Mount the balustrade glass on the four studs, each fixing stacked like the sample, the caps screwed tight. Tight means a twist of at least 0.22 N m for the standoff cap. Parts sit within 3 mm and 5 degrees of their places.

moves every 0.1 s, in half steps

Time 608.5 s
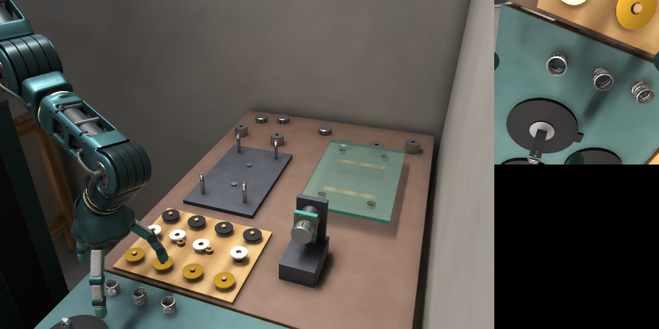C530 R436636394500600500584500446148t500416653i573542653m427542653e406554427

hold
R510496490495504495500t500506500i495497500m505497500
R523492474484508489500t500512500i490494500m510494500
R534486462473516481500i490494500m510494500
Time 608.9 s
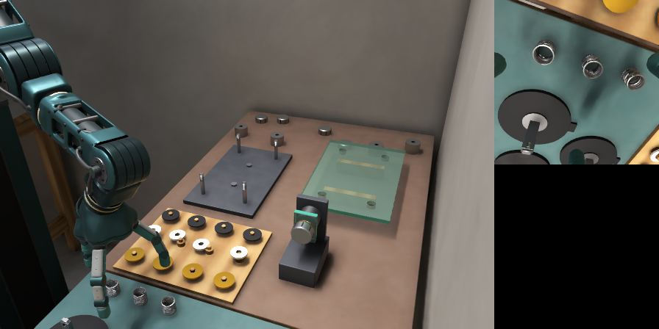C530 R439635390506599491581490443135t500424653i565538653m435538653e405556428

R539480454468522476500t500509500i491495500m509495500
R535472454464530473500t500506500i491495500m509495500
R528466458465538471500t500505500i491495500m509495500
R518466469467546469500t500505500i491495500m509495500
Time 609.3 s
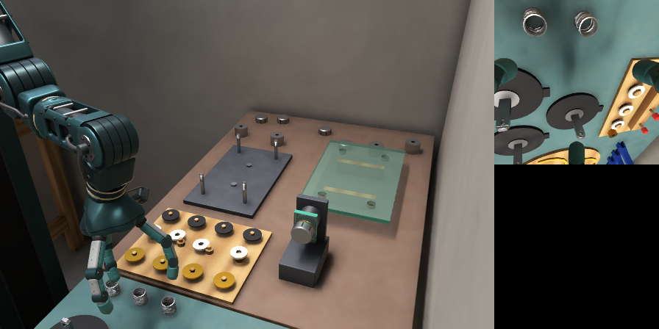C530 R447628379519591463559459431113t500433653i555532653m445532653e399565434

R508466479473550471500t500507500i491495500m509495500
R498468489479552472500t500508500i491495500m509495500
R491472496483554470500t500508500i490494500m510494500
R485476505489554471500t500508500i490494500m510494500
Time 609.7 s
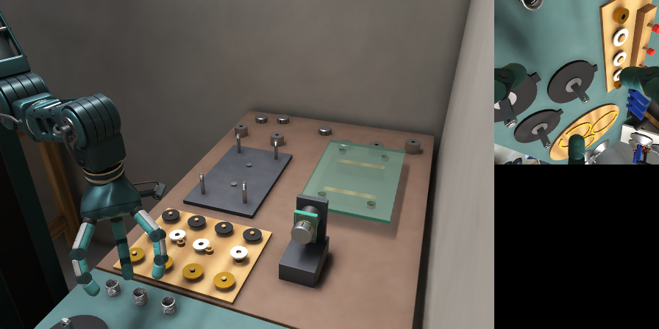C530 R446621377518579442517439423090t500442653i544526653m456526653e392574441

R479480512495556473500t500508500i490494500m510494500
R476486520499556471500t500508500i496497500m504497500
R474492530505556472500t500508500i495497500m505497500
R473496538511556474500t500511500
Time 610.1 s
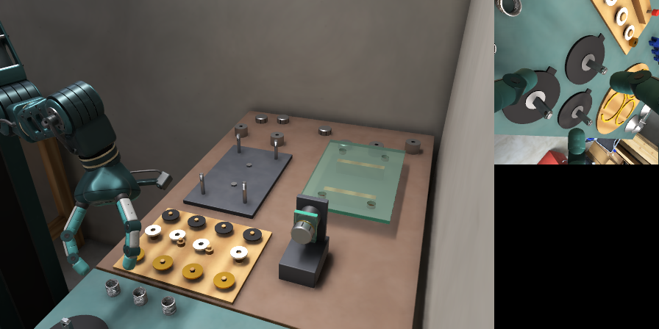C530 R440618382508577437471442424073t500452653i537521653m463521653e385580448

R471500543513556474500t500504499i493496498m507496498
R470504551517556475500t500514497i480488494m520488494
R471508558521554475500t500503500i500500499m500500499
R473510566525552476500t500509499i494496499m506496499
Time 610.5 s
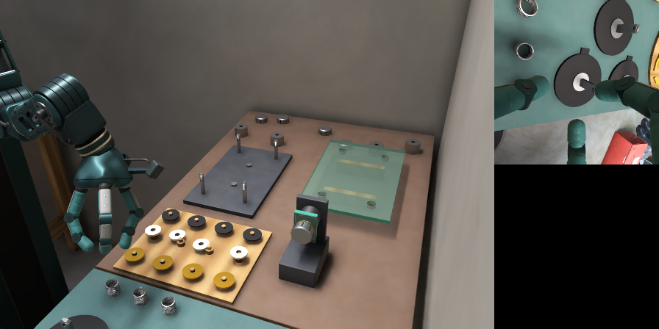C530 R434619394499585447432461438050t500462652i527515650m473515650e378585455

R474512572529552477500t500497501i510506503m490506503
R475512579532550480500
R476512585536548480500
R476514587537544485500
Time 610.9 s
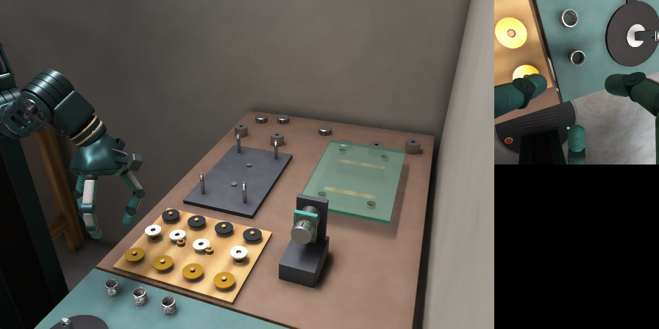C530 R428622413498596471408487462062t500460652i534520653m466520653e369589464

R476514583535540488500
R480512574532532492500
R482510562528524493500
R487510548521518496500
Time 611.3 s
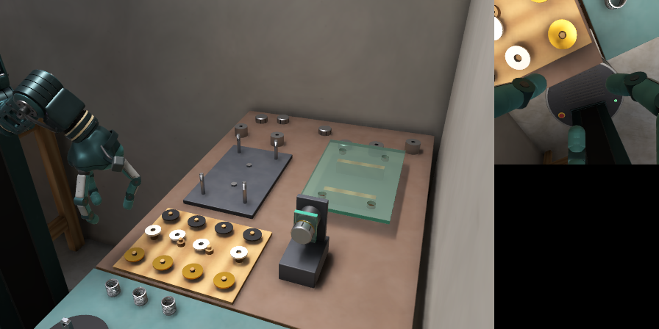C530 R424625429500600494402499482063t500460652i534520653m466520653e362590471

R492510533516514499500
R496508520510508500500
hold
hold
hold
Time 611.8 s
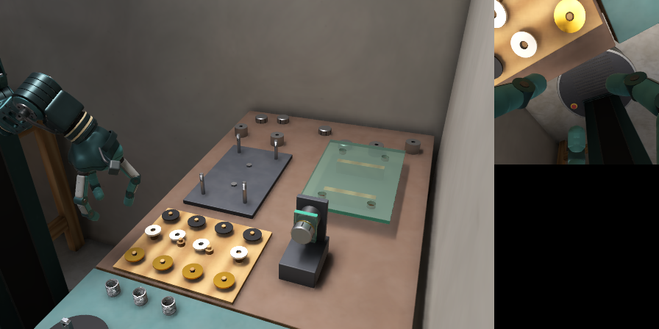C530 R423626433500600500401500487063t500460652i534520653m466520653e360591473

hold
B500500501
B500500506
B500500515
B500500525
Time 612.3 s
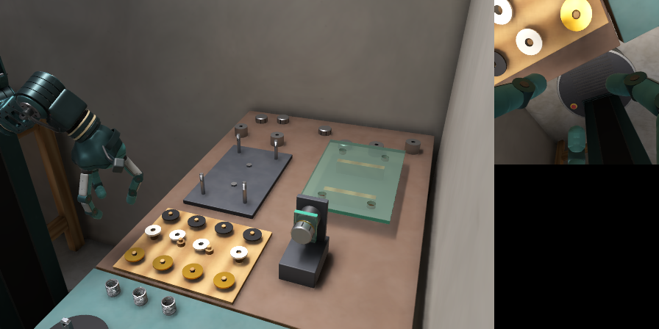C530 R425626435500600500401500484063t500460652i534520653m466520653e360591473

R500500502 B500500535
B500500544
B500500552
B500500559
